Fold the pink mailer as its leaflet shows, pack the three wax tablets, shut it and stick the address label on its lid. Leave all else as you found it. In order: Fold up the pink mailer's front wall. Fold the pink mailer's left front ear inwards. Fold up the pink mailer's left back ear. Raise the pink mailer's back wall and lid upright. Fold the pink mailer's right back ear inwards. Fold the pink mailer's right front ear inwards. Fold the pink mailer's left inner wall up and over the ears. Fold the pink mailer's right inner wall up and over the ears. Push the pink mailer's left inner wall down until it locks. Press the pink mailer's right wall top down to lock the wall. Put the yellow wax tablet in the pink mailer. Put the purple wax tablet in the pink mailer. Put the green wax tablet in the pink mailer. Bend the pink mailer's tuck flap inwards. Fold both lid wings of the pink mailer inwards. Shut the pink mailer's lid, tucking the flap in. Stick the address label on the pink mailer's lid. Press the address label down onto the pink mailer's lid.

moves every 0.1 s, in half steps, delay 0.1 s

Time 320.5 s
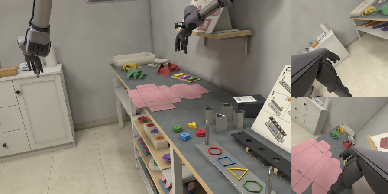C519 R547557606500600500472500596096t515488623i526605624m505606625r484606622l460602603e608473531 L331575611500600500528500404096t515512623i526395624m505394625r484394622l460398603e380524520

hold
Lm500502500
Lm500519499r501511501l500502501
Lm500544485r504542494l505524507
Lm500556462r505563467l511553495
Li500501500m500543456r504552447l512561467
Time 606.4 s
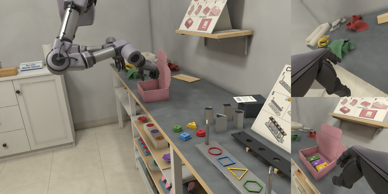C519 R497581570489587548585482550035t515521624i523572625m505570625r487572622l467572610e405544508 L447599703501599484470486406079t515499625i525406627m505403625r485406622l463412609e360545664

R596420562576530548500t500504500i500497500r500497500 L609496436453546467500t500490500i499507500m500511500r501511500l502510500
R588416551568522545500i500498500 L615478431453546462500t500489500i499510500m500511500r501511500l502510500
R571430540552514535500t500499500i500499500 L610460429453544459500t500489500i499511500m500511500r501511500
R551460534531508520500t500501500 L605440427455544455500t500490500i499510500m500511500r501511500l501505500
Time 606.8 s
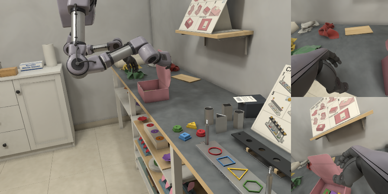C519 R516564585480545587597495525027t515525624i522568625m505568625r487568622l467569610e423551515 L470598689512587452438469428056t515487624i524414626m505416626r486420622l466424609e368549676

R535490535 L595426434456540453500t500491500i499510500m500511500r500505500l501505500
R528502537 L582414441458536455500t500498500i499510500m500505500r500505500
R525504531 L572408451460530458500t500497500i499506500m500506500r500503500
R514502517 L559408460463524460500t500501500i500502500m500501500
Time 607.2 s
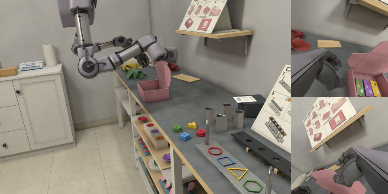C519 R525558592479530593598501521026t515526624i522567625m505568625r487568622l467569610e431556526 L491583674518563424412476459033t515476625i523427626m505429626r487429622l467431609e378550689

L548410466467518465500t500495499i500502499m500503499
L538414473470514467500t500498500i500503500m500502500
L535428479475510475500t500497500i500503500m500501500
L538458482484506484500t500501500i500500501
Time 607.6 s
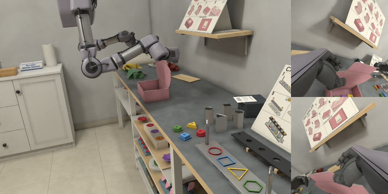C519 R526558595480531593598501521026t515526624i522567625m505568625r487568622l467569610e432557530 L502564666520538410403494476027t515474624i522431625m505432625r487432622l467432609e386549699

L540488480t499500500i500501500
L541502476t500501500
L535504482m500501500
L520502492
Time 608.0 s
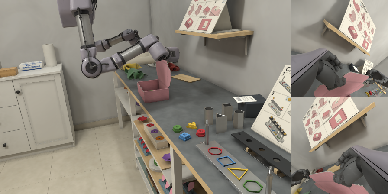C519 R526558595480531593598501521026t515526624i522567625m505568625r487568622l467569610e432557530 L510558662519531407402499479027t515474624i522433626m505432625r487432622l467432609e395553694

hold
hold
R499502507 L500502492
R494510531 L507510467
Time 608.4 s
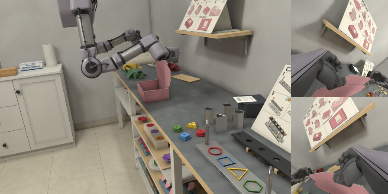C519 R526558595480531593598501521026t515526624i522567625m505568625r487568622l467569610e432557530 L513559661519531407402499479026t515474624i522433626m505433625r487432622l467432609e398555690

R489518554 L510516448
R487520558 L511518443
R490516549 L509516452
R494510534 L509512466
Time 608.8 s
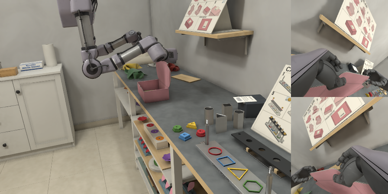C519 R524561604480531593598501521026t515526624i522567625m505568625r487568622l467569610e430559543 L514561652520531407402499479026t515474624i522433626m505433625r487432622l467432609e401559676

R497506520 L504508479
R499504510
hold
R500500500
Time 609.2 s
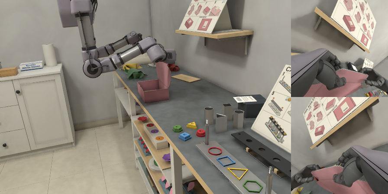C519 R524563609480531593598501521026t515526624i522567625m505568625r487568622l467569610e428560550 L516563646520531407402499479026t515474624i522433626m505433625r487432622l467432609e403560668

hold
Rt500502500i500497500m500498500r500497500l501497500 Lt500498500i500504500m500503500r500502500l501502500
Rt500505500i500495500m500495500r500495500l501495500 Lt500495500i499506500m500505500r500505500l501505500
Ri500495500r500495500l501495500 Li499506500m500505500
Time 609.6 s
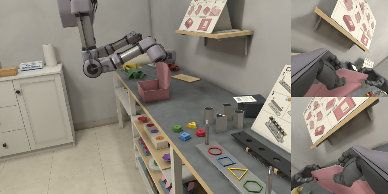C519 R524563609480531593598501521026t515526624i522567625m505567625r487567622l467568610e428560550 L516563647520531407402499479026t515474624i522434626m505434625r487433622l468432609e403560668

Rt500504500i500495500m500495500r500495500l501494500 Lt500495500i499506500m500505500r500505500l501505500
Rt500504500i500495500m500495500r500495500l501494500 Lt500496500i499506500m500505500r500505500l501505500
Rt500504500i500495500m500495500r500495500l501494500 Lt500496500i499507500m500505500r500505500l501505500
Rt500504500i499494500m500495500r500495500l501494500 Lt500496500i499507499m500505500r500505500l501505500
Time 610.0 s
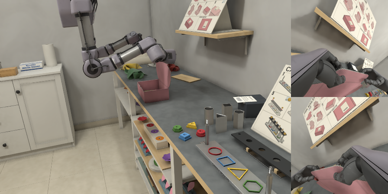C519 R524563609480531593598501521012t515532624i522560626m505560625r488560622l469560610e428560550 L516563647520531407402499479011t515468624i521442626m505441626r488440622l469439609e403560668

Rt500504500i499494500m500495500r500495500l501494500 Lt500496500i499506499m500505500r500505500l501505500
Rt500504500i499494500m500495500r500495500l501495500 Lt500496500m500506500r500505500l501505500
Rt500504500i500495500m500495500r500495500 Lt500495500m500505500r500505500l501505500
Rt500502499i500498499m500500499r500495500l501497500 Lt500499500m500501500r500505500l501504500
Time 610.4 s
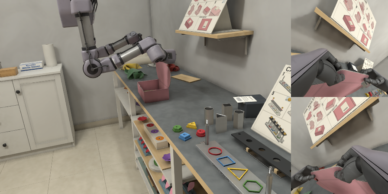C519 R524563609480531593598501521003t515536624i521554626m505555625r489555622l470554610e428560550 L516563647520531407402499479002t515464624i521448626m505446626r489445622l470444609e403560668

Rt501510496i500494497m500499498r500495500l501497500 Lt501488496i499507497m500502498r501507500l501506500
Rt502520491i499489494m500497497r500496498 Lt502478490i499512494m500505496
Rt503528487i499488493m500494497r500495498 Lt503472487i499515493m500507496r500505498
Rt503527488i499487493 Lm500506497r501506497l500503499
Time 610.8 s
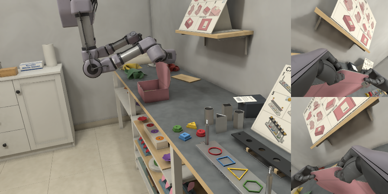C519 R524563609480531593598501521000t515537624i521551626m505553624r489551622l471551610e428560550 L516563647520531407402499479000t515462624i521449625m505448625r489449623l471450610e403560668

Ri499485493m500495498l500498499 Li499516493m500506497
Rt503524489i499484493 Ll500502499
Rr500495498 Ll499501500
Ll499500500
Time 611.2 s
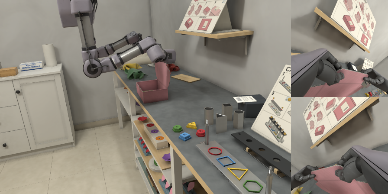C519 R524563609480531593598501521000t515540623i521552625m505552624r489550622l471550609e428560550 L516563646520531407402499479000t515461624i521449625m505449624r489451622l472452609e403560668

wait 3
R497500497501500493500 L497500500501500493500
R487500496506500472500 L489500497506500472500
R477502492510500451500 L479502493510500451500
R472506492513500439500 L472506492513500436500
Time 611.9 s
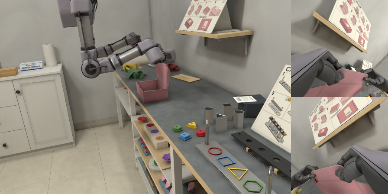C519 R521563608485531594596482521000t515540623i521553626m505551623r489549622l472549609e424560546 L514563646525530408404518480000t515461624i521448625m505449624r489452622l472452609e398559670

R470508493514500432500 L472508492514502432500
R472512494514500429500 L472514494513502431500i499518491m500504498l500501500
R473516496514500432500t502523490i498481491m500495498 L473518493513500434500
R475520494514500432500 L475520494514500432500i498521491r500501500
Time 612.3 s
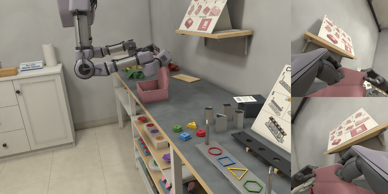C519 R517564607498525597579441517000t517541623i521555626m505551623r489547621l472549609e421558538 L509564645537525410420558484000t517459623i521446626m505450624r489454621l472452609e393557677

R472524494514500426500t500521491i498478490r500499500 L472524494516500425500
R472530494516500417500 L472530494517500415500t500478490i498523490m500505498
R475534494517498412500 L475534494517500412500r500503498
R479536496518498414500i498479490m500493496 L479536496516502414500
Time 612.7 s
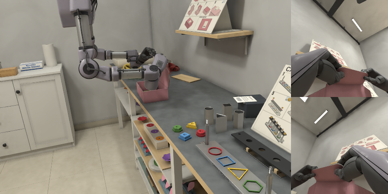C519 R511568606509512599536407508000t517541623i521554626m505552624r489548622l472549609e427558535 L504568644549512413464593493000t517459623i521446626m505449625r489452622l472453609e398557681

R483534497517498421500 L484536496514502421500
R489532497514498429500 L489532497514502429500
R492528497510498439500 L493528499514502441500
R496524499507498451500 L496524499513502451500
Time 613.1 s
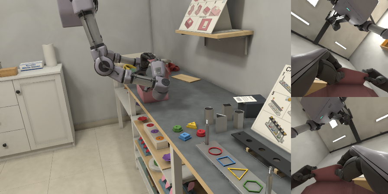C519 R509574605511494599482402496000t516541623i521554626m505551624r489548622l472549609e445558542 L501574643551493414519598503000t517460624i521447626m505449625r489452621l472453609e416558680

R496516499506496466500 L497518500509504466500
R496508499503496483500 L499508501504504484500
hold
L497502500
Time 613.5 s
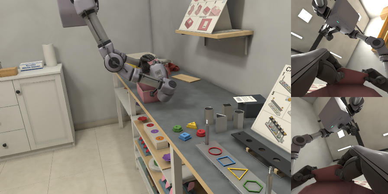C519 R508576605509487599462408491000t516540623i521554626m505551624r489548622l472549609e456555546 L500576643548487413538592508000t517460624i521447626m505449625r489452621l472453609e427556680

hold
hold
R496496499494500517500t500518492i499484493m500495497 L496498499497500517500t500481492i499517492m500503498r500502499
R492492497491500534500t500507498i500494498m500498499r500499500 L492494497494500534500t500493498i499507498m500501500r500501500
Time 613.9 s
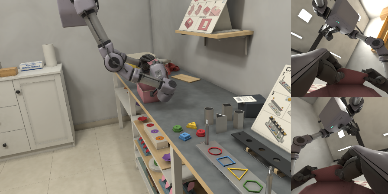C519 R508576605509489599465407493000t516540623i521553626m505551624r489548622l472549609e454555545 L500576643548489413535594507000t516460624i521447626m505449625r489452621l472453609e425557680

R483492494491500542500t500499500i500501500m500501500r500501500 L483492494493500544500t500501500i500499500m500499500r500499500
R487490493493500544500l500501500 L484490496491500542500l500499500
R493486487493500544500i500501500r500500499l500502500 L490486504490500544500i500498500l500498500
R496486479493500544500t500500499i500501500m500501500r500500499l500502500 L490486513490500544500t500500499i500495501m500499500r500500499l500499500
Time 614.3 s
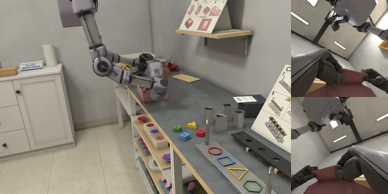C519 R506575604510498599491400499001t516538624i521555626m505553624r489551623l471550609e443558541 L498574643550497413509600502000t516463624i521447626m505448625r489450622l472452609e414558680

R497486475491502542500t500499500i500503500m500502500r500501499l499503500 L489486520490500544500t500501499i500495500m500497499r500498499l499497500
R499484473491502542500t500494500i501507500m500507500r500503498l498507500 L487484524491498542500t500506500i501490500m500491500r499494499l499494500
R499480462493500538500t499490501i501511500m500511500r499516501l498511500 L482482535493498538500t499510500i501489497m500489500r499488500l497486500
R499480451496500533500t499487501i501512500m500513501r498519499l497513500 L477480545493500533500t499512501i502484498m500488501r499486499l496483501
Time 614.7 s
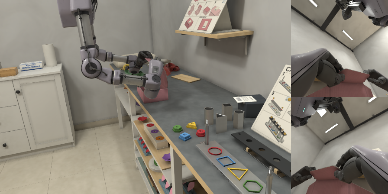C519 R506572598509508599522403505008t516535624i521559626m505557624r489554621l470555609e431558533 L496572647549507413478597496009t516466624i521442627m505442625r489445621l471448609e400557683

R499478445496502527500t499487501i501511500m500513501r498518500l497516500 L477478551493500527500t499512500i502481496m500489500r499487500l497488500
R499480448496502527500t500488500i501511500m500512501l497512501 L479478549493500524500t500512500i501486499m500489500r499490500l497488500
R499488467t500490500i501509500m500510500r499508500l498512500 L487488530496500516500t500511500i501492500m500489500r499488501l498490500
R500496489500500506500t500494500l498508500 L496496510t500507500i500498502l498489500
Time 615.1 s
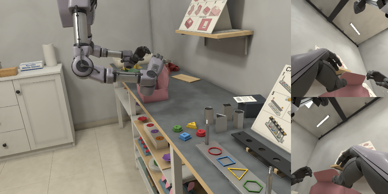C519 R505568587508513599541409509038t515520625i523573626m505574625r487574621l467572610e425553519 L491568657547513413460591492040t515480624i523423623m505428625r487430621l467430610e389552694

L501498501t500502500
Rr500501500 Li500501501m500499500
hold
R500500500
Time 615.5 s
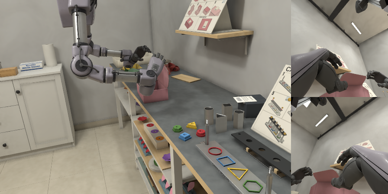C519 R505568587508513599541409509047t515515625i523577626m505578625r486578621l465578609e424552518 L490567657547513413459591491047t515484624i523422625m505422625r486422622l465422610e388551696

R496502476497500500500 L486502520503500500500
R484506434492500497500 L460506554507500501500
R483510415473498493500 L452510571528502506500
R494512432445492484500 L469512562557506509500
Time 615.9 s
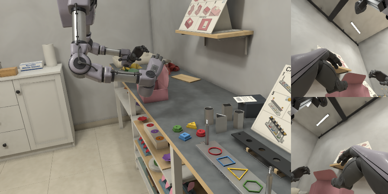C519 R503569578508518598540409513047t515515625i523577626m505578625r486578621l465578609e424550512 L485569665547518413458591496047t515484624i523422625m505422625r486422622l465421610e386548701

R510512453422490479500 L491512548581510510500
R516514467415490477500 L501514535588512511500
R511514475421490480500 L500514525582510511500
R511512480429492480500 L500514523572508510500
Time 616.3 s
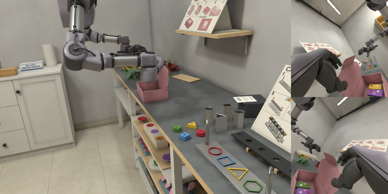C519 R505573568508565575525426562047t515515625i523577626m505578625r486578621l465578609e426536493 L482573675537566434452574547047t515484624i523422626m505422625r486422622l465421610e382530723

R510510484436494482500 L504512518564506507500
R508512486441494483500 L503512517562508506500
R510514484441492483500 L503512517562508506500
R514516486438492480500 L506516520565506506500
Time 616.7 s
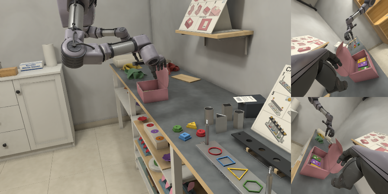C519 R507577563515590540512458590047t515515625i523577626m505578625r486578621l465578609e426532490 L482577680529591469453542578047t515484624i523422626m505422625r486422622l465421610e381524727

R524522490445484467500 L520522520564514490500
R537528494458472452500 L533530518559528472500
R548532506482458442500 L548532514538542453500
R555532516506448438500 L557532509517552441500
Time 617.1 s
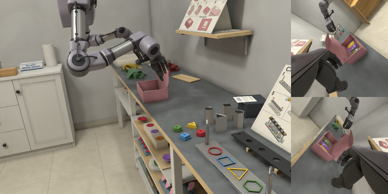C519 R514582561538592512491490599047t515515625i523577626m505578625r486578621l465578609e425546506 L488582685540592504468509594047t515484624i523422626m505422625r486422622l465421610e383541710

R561532521520442438500 L562532509506558435500
R564532518524438436500 L566532507503560432500
R564528521524440439500 L568530503501558436500
R562528528523442441500 L569528496501558436500
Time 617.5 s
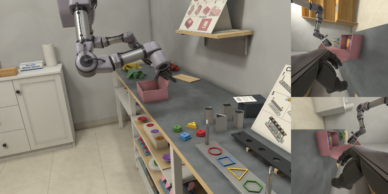C519 R528588566562564545447492584047t515515625i523577626m505578625r486578621l465579609e432548510 L502588686575564484514508599047t515484624i523422626m505422625r486422622l465421610e391544710

R541518541517460458500 L552516479500540455500
R516508547508480477500 L531508463501520476500
R496504533 L508506469501508493500
L500502486
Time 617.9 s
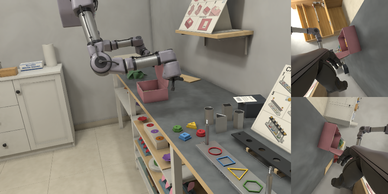C519 R535590575562542567427500568047t515515625i523577626m505578625r486578621l465579609e446551520 L512590680584542465539500592047t515484624i523422626m505422625r486422622l465421610e406550704

R500500503
hold
L500500500
R499500504 L504500493
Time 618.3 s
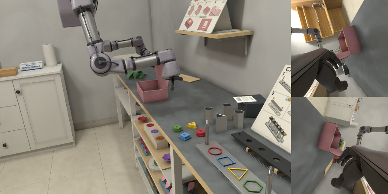C519 R534590576562542566427500568047t515515625i523577626m505578625r486578621l465578609e445552521 L512590679583542464539500592047t515484624i523422626m505422625r486422622l465421610e406550702

R497500511 L510500484
R492500511500502500500 L501500484
R483502506 L487500487
R475502503m500506501 L477502489500500500500m500493501r500496500
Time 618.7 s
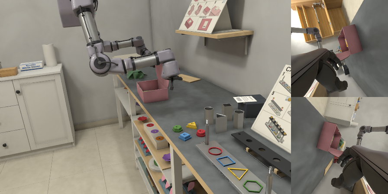C519 R533590577562542566427500569045t515515625i523577626m505573624r487575621l465578609e443552521 L512590678583542464540500592044t515484624i523422626m505428624r487426622l465421610e406551701

R473502501m500507502r500504501 L477502489m500492501r500495500
R477502503m500509502r500505501 L479502487m500490502r499494500
R480500506m500510502 L483500486m500489502
R483500508m500510501r500505500 L486500483m500488502r499493500
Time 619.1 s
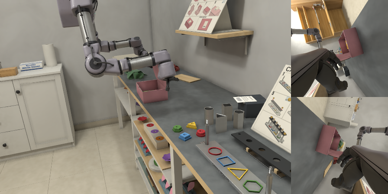C519 R528590576562542566427500568045t515515625i523577626m505573625r487576622l465578609e440552519 L508590677583542464540500592044t515484624i523422626m505428625r487425621l465421610e403550702

R483500511m500511501r500505500 L489500483m500489501r499493500
R480502511500504500500 L484502482500496500500m500491501
R476504513500506500500r500499500 L482502479500494500500r500500501
R473502516500508500500r500498500 L480502475500492500500r500503500
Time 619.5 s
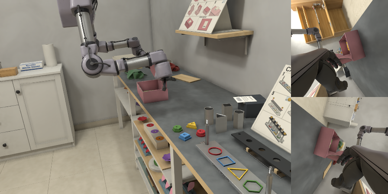C519 R525590578563542566428500569049t515515625i523577626m505581626r486581622l465578609e436552519 L505590674583542464539500592049t515484624i523422626m505419626r486418621l465421610e399551701

R473502516500508500500m500503500 L480502475500492500500m500497500r500504500
R476502518500508500500m500501500 L483502475500492500500m500499500
R477500523500506500500r500499500 L489500472500492500500m500500499
R480500525499506499500m500499500 L492500469m500501499
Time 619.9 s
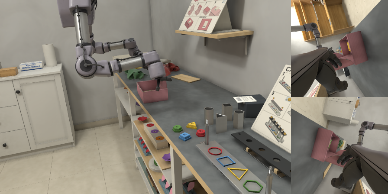C519 R519590581566542562431500573049t515515625i523577626m505582626r486579622l465578609e429553520 L501591669585542469534500594049t515484624i523422626m505418626r486422622l465421610e393551697

R480500525 L492500469500496500500
R484500524500504500500m500499500 L494502469500496500500m500501500
R490500524 L500500472
R494500525m500500501 L504500473
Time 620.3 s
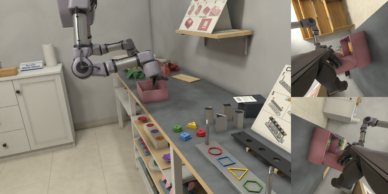C519 R516591586568542560434500575048t515515625i523577626m505579625r486578622l465578609e423555524 L500591662586542471531500595048t515484624i523422626m505421625r486422622l465421610e389554690

R496500524m500501500 L504500479m500500501
R496498484499502501500m500501500 L490498516501498501500
R496496431497506503500 L472496562501494504500
R484482405492520514500m500501500 L450482581503480517500
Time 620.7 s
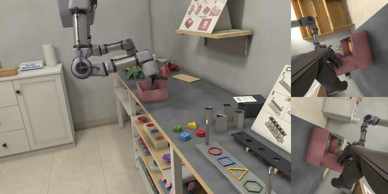C519 R515590585568543559434500576047t515515625i523577626m505578625r486578622l465578609e421556527 L499590663586543473530500595047t515484624i523422626m505422626r486422622l465421610e389554687

R472466409484536527500 L439466572504464530500
R473456434480548540500m500499500 L449456554504452544500m500501500
R490454453480554551500 L473454541500446554500m500501499
R511454469487554558500 L501454533491446559500
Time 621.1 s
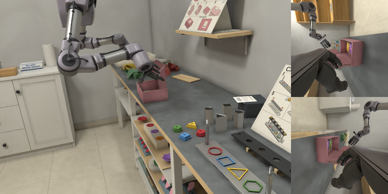C519 R510584568569564535456498590048t515515625i523577626m505579626r486578622l465578609e415545506 L488584677577564495504502600047t515484624i523422626m505422626r486422622l465421610e375542704

R523458477497550565500 L513458527477448562500
R527470496520536565500 L524470513456462552500
R531480514548522559500 L534480500435478537500
R533490524565514554500 L538490490421488525500
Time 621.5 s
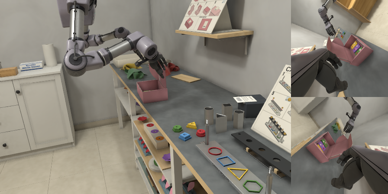C519 R514578565541589522490480598047t515515625i523577626m505578625r486578622l465579609e422545504 L490578681546589496470520593047t515484624i523422626m505423625r486422622l465421610e381541709

R534494528574512551500 L540494486414488521500
R534494531574512548500 L542494486412488517500
R533496533575510547500 L544496484412490514500
R530498533574510545500 L544496482414490516500
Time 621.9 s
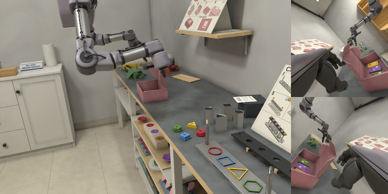C519 R519576572512576564514435575047t515515625i523577626m505578625r486578622l465579609e434544503 L498576677536576446457565563047t515484624i523422626m505422625r486422622l465421610e392539716

R530500533574510545500 L541498479414490516500
R521500524554506534500 L527500484438492511500
L513500493473496504500
L501500499
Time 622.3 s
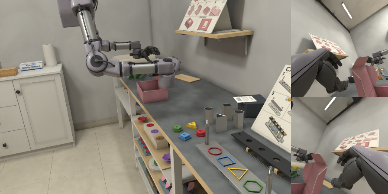C519 R524574579499543590538417540047t515515625i523577626m505578625r486578622l465578609e442550515 L505574672535543417449583522047t515484624i523422626m505422625r486422622l465421610e403548707

R497500500500502500500
R500500500
Lt500501500i500499500m500499500r500499500l500499500
R496500513t500497500i500504500m500504500r500504500l499503500 L501500487t500505500i500496500m500495500r500495500l499496500
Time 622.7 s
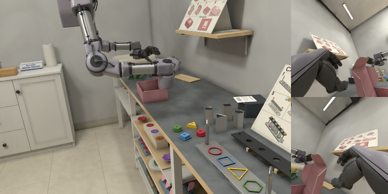C519 R524574579500543590539417540047t515515625i523577626m505578625r486578622l465578609e442550515 L505575672536543417449583521047t515484624i523422626m505422625r486422622l465421610e403548706

R492500531499500501500t500495500i501505500m500505500r500505500l499504500 L504500467i500495500l499495500
R487502544l499504500 L506500455500502503500
R486500545499500501500 L507500453
R486500545 L506502455
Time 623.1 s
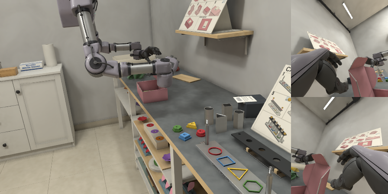C519 R522575586500544590539417540056t515511625i524582626m505582625r486582622l464583609e440552518 L506575665534544417448582522056t515489624i524418626m505418625r486417622l464416610e403550702

R486502542 L503504455
R486504542501500499500 L501504453500500497500
R486504542 L501504456
R489506534500500497500 L500504466
